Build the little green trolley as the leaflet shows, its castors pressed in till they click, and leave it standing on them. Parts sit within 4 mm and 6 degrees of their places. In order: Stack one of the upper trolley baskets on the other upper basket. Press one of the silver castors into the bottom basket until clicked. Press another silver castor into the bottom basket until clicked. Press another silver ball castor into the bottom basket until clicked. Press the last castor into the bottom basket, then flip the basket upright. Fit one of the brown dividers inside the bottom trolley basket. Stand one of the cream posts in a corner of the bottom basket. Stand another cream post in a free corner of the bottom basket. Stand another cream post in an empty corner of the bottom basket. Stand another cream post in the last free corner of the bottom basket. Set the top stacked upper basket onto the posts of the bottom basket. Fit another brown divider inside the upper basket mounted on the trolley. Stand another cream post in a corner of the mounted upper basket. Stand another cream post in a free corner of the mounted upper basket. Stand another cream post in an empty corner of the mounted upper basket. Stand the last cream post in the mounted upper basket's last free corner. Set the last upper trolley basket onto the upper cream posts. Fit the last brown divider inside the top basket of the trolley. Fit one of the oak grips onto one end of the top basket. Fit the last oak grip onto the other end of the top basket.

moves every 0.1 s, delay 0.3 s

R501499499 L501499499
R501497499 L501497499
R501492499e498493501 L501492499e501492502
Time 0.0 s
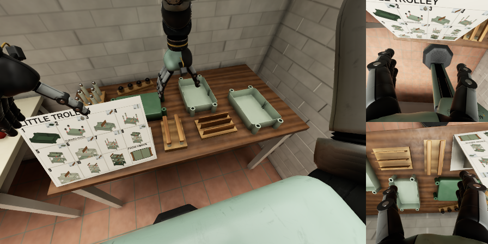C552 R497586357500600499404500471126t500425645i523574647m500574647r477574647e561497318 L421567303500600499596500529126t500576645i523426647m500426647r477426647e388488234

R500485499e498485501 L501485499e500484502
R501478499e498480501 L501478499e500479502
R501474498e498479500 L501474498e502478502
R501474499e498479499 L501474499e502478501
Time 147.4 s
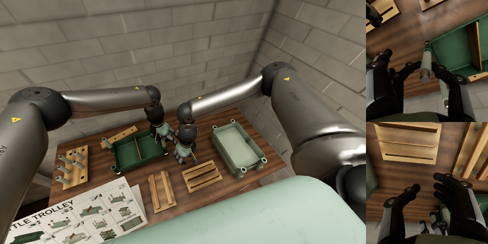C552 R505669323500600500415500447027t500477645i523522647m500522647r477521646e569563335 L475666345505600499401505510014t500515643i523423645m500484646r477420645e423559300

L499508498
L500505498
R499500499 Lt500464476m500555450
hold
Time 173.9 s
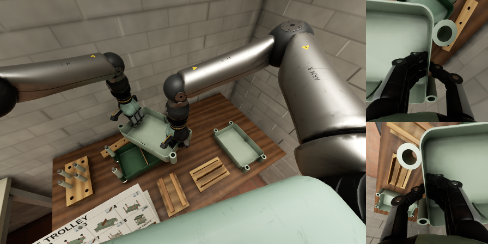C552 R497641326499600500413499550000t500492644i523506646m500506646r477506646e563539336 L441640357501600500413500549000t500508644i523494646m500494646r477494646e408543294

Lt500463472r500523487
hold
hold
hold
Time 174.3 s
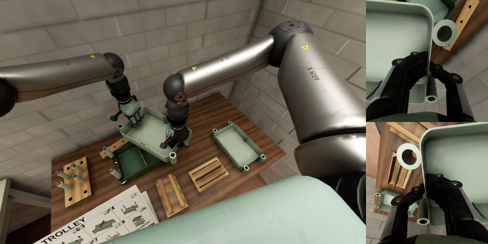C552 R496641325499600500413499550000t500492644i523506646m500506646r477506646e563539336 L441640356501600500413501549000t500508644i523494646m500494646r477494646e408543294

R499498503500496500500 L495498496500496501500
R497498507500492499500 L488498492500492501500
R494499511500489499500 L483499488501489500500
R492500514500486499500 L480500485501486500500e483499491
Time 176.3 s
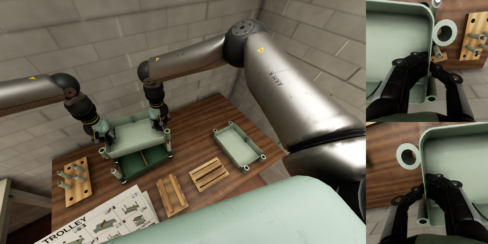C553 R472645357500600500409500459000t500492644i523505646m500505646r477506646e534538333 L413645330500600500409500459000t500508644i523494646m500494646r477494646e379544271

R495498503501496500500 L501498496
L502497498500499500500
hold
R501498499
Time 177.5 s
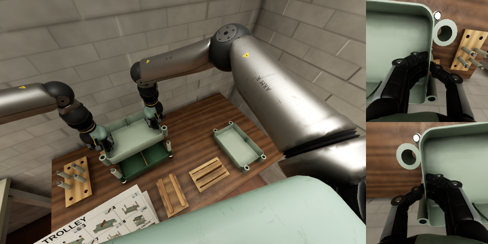C552 R469647356500600500415500447000t500492644i523505646m500505646r477506646e531539332 L415647322500600500415500447000t500508644i523494646m500494646r477495646e375545267

R503505496 L503505496
L502500499
hold
hold
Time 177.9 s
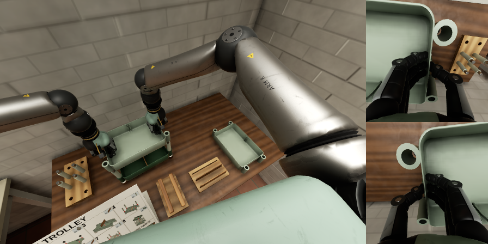C552 R470651353500600500415500447000t500492644i523505646m500505646r477506646e533541333 L416650319500600500415500447000t500508644i523494646m500494646r477495646e374547267

R501498498501500500500 L502499499
R501500498 L502501499501501500500
R501502498 L502502499
R501503499 L502503499
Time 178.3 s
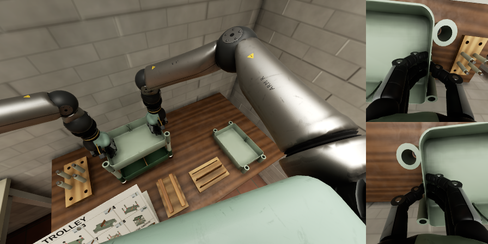C552 R471651353500600501415500447000t500492644i523505646m500505646r477506646e533541333 L416650319500600500415500447000t500508644i523494646m500494646r477495646e374547267

R501504499 L502504499
R501505498 L502504499
hold
R501499499 L502499500
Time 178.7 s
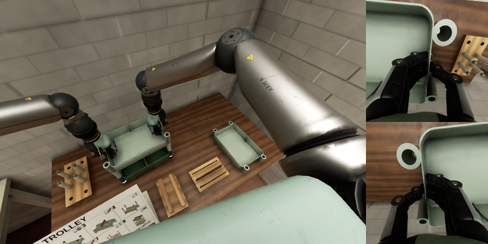C552 R471653353500600501415500447000t500492644i523505646m500505646r477506646e533542333 L417653319500600501415501448000t500508644i523494646m500494646r477495646e374549266

hold
hold
R501501499 L502500500
R501504499 L502503500
R500505499 L501504500
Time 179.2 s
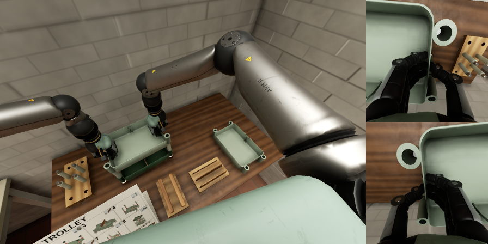C552 R471654353500600501415500447000t500492644i523505646m500505646r477505646e533543333 L417654319500600501415501448000t500508644i523494646m500494646r477495646e374549267

R500504499 L502504499
R501503499 L502503499e503500504
R501502499e498502500 L502502499
Re496500499 L502503499
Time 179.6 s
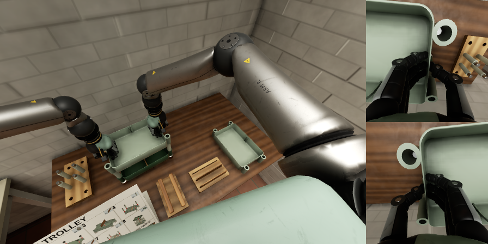C552 R471656353500600501415500447000t500492644i523505646m500505646r477505646e532545333 L416656319500600501415501448000t500508644i523494646m500494646r477495646e374551267

hold
hold
hold
R501502499500500501500t500529481i500486493m500481490r500481489 Lt500471481i500518491m500518491r500518491
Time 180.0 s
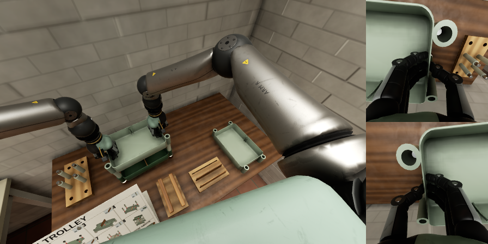C552 R470656354500600501415500447000t500492644i523505645m500505646r477506646e531545333 L416656319500600501415501448000t500508644i523495646m500495646r477495646e374550268

Rt500511495i500495498m500493497r500493497 Lt500489495i500506497m500506497r500506497
Rt500499500i500501500m500501500r500501500 L502502499t500501500i500499500m500499500r500499500
hold
R501501499i500501500m500501500r500501500 Li500499500m500499500r500499500
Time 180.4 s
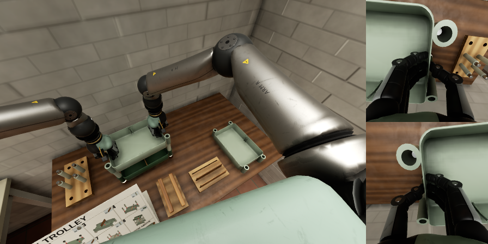C552 R470656354499600500415499447000t500490644i523506646m500506646r477506646e532545334 L416656320500600501415501448000t500510644i523494646m500494646r477494646e375550268

Rt500500499i500501500m500501500 L501501499t500500499i500499500m500499500r500499500
Rt500498500i500503500m500503500r500503500 Lt500502500i500497500m500497500r500497500
R502497498t500493500i500507500m500508500r500508500 L501497499t500506500i500492500m500492500r500492500
R502487499t500488500i500511500m500511500r500511500 L501490499t500511500i500489500m500489500r500489500
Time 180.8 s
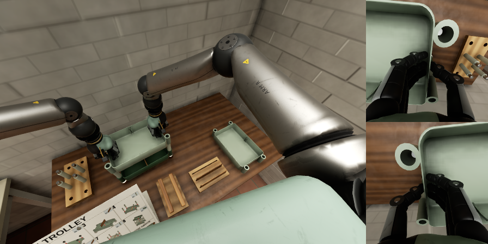C552 R470657354499600501415499447001t500489644i523507646m500507647r477508646e532545333 L417657319500600501415500448001t500512645i523493646m500493646r477493646e375550268

R502474499t500487500i500513501m500513500r500513500 L501481499t500513500i500488500m500487500r500487500
R503461498501499500500t500492500 L501470499t500509500
R506455494500497500500 L502464498t500504500i500495500
R513453488499492500500e516466497 L502462499e500478496
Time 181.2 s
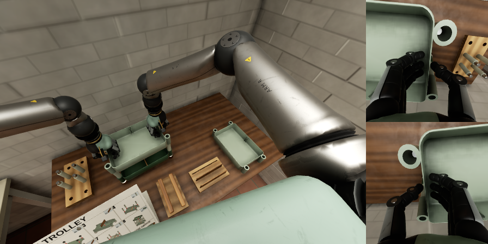C552 R471651353499600501415499447021t500479644i523517646m500518647r477518646e534541333 L417652319500600501415501448020t500520645i523483646m500483646r477483646e374548267

R522460481499487499500 L501466499e503472498
R530480473499482499500 L502472499e504476499
R536501468498477500500 L502479500
R538517468498476500500 L501489500
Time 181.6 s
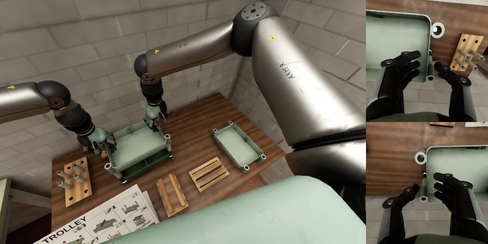C552 R475632349499600500422499438030t500475644i523522647m500523647r477523646e542527332 L417637319500600502415501448030t500524645i523478646m500477646r477477646e374538265

R537524470498476500500
R538527473498476500500
R540527475498476500500
R541526479498476500500
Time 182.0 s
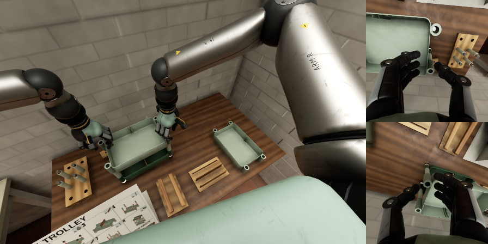C552 R491637335499600498448498414030t500475644i523522647m500523647r477523646e555526333 L416632319500600501415500448030t500524645i523478646m500477646r477477646e374534264

R543527481498476500500e531520502
R543526485499477501500e540533501
R544527488499476500500e545541498
R546527490499476500500e545538493
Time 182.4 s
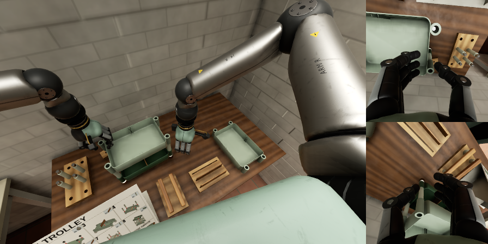C552 R509649326500600495483495402030t500475644i523522647m500523647r477523646e568532334 L416632319500600501415500448030t500524645i523478646m500477646r477477646e374534264

R545525492499477500500e541530489
R544525494499477500500e541527486
R543528496499477500500e540529482
R537532498499481500500e530527484
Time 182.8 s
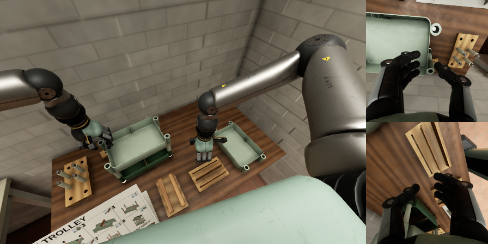C552 R528662322502600493519493402030t500475644i523522647m500523647r477523646e588548331 L416632319500600501415500448030t500524645i523478646m500477646r477477646e374534264

R529537498499485500500e517524489
R517533498500491500500
R507526499e498518498
R501514500501499500500e498512499
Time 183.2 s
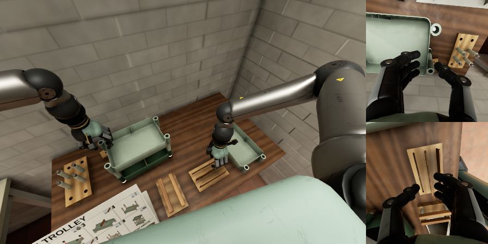C552 R545676321504600491546491412030t500475644i523522647m500523647r477523646e601559325 L416632319500600501415500448030t500524645i523478646m500477646r477477646e373534264

Re499504500
R500499499
R500499499500500500500
R501500499t500501500i500498500m500498500r500499500
